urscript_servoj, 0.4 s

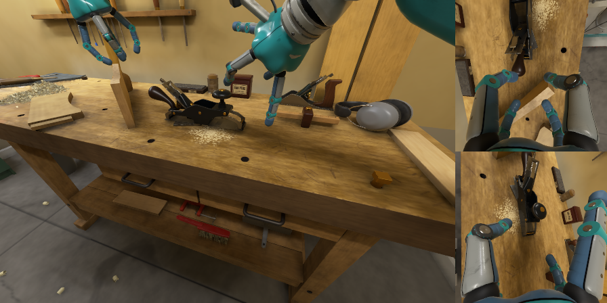R joints 58 14 -49 98 34 -70 119, 506 92 167, 52 55 -65, 73 -68 1, 80, tips 0 -47 123, 96 0 108, 0 47 123, -96 0 108. L joints 48 62 -19 82 -101 98 -117, 534 424 194, 21 -23 -95, -72 -70 1, 58, tips 0 35 123, 36 0 123, 0 -35 123, -35 0 123. Torso joints 513. Camera 160 27 242, 77 25 -59, 31 -95 0
servoj([1.0092, 0.2362, -0.8469, 1.7053, 0.5856, -1.2264, 2.0818]) # right
rq_move(93) # right
set_thumb([0.000, -0.047, 0.123]) # right
set_index([0.096, 0.000, 0.108]) # right
set_middle([0.000, 0.047, 0.123]) # right
set_ring([-0.096, 0.000, 0.108]) # right
servoj([0.8320, 1.0759, -0.3282, 1.4259, -1.7684, 1.7176, -2.0348]) # left
rq_move(139) # left
set_thumb([0.000, 0.035, 0.123]) # left
set_index([0.036, 0.000, 0.123]) # left
set_middle([0.000, -0.035, 0.123]) # left
set_ring([-0.035, 0.000, 0.123]) # left
set_torso([0.513])

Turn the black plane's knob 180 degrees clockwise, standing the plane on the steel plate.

servoj([1.0099, 0.2354, -0.8469, 1.7041, 0.5859, -1.2258, 2.0812]) # right
set_middle([0.000, 0.046, 0.123]) # right
set_ring([-0.097, 0.000, 0.107]) # right
servoj([0.8376, 1.0776, -0.3281, 1.4260, -1.7655, 1.7225, -2.0329]) # left
set_thumb([0.000, 0.036, 0.124]) # left
